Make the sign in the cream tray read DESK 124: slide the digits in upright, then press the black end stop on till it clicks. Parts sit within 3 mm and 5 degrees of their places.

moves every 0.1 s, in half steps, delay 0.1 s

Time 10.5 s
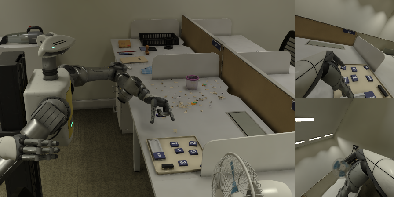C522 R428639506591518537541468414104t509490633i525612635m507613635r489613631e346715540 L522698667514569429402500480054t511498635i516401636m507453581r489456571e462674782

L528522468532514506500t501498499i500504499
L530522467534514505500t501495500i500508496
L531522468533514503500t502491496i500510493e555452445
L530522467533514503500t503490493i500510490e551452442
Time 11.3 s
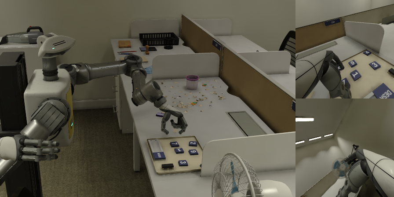C522 R428639505591518537541469414104t509490633i525612635m507613635r489613631e345715539 L535710654500595469400500501025t515479623i517422623m507453581r489456571e484657756

L530524467533514499500t499501503i500503499
L530522467532514497500t499496503i502512497m500500497r500500498
L527520468529512496500t499504499i500502500m500500499r501500500
L519516477523510497500t500501497m500500501e520480438
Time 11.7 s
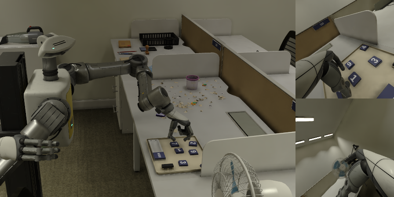C522 R428639505591518537541469414104t509490633i525612635m507613635r489613631e345715539 L542715647499600492401499511019t515476624i518429622m507453579r489456570e491653740

L512512485516512496500t500502498r500500501e512486458
L506504495507532496500t501496500m500500501
L500500500502558499500t501491499i501508498m500500499r500500499
L497498504500578500500t500499500i500499500m500499500r500501500
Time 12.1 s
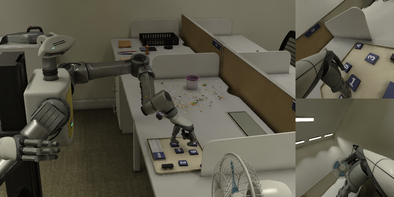C522 R428639505591518537541469414104t509490633i525612635m507613635r489613631e346715539 L544717645500600501406499535018t516475622i518427623m507453580r489456571e491650738

L497498504497590499500t500499500m500499500e486474534
L499496503497586499500t500502500m500500501r500500501
L499494503498580501500
L499496503498574501500
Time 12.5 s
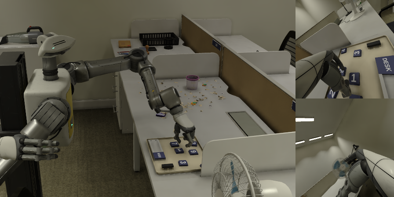C522 R428639505591518537541468414104t509490633i525612635m507613635r489613631e346715539 L543718646500600502445499584020t516474622i517424623m507453581r489457572e489643741

L500496500496572502500
L498496501496558502500
L496496500498530501500
hold
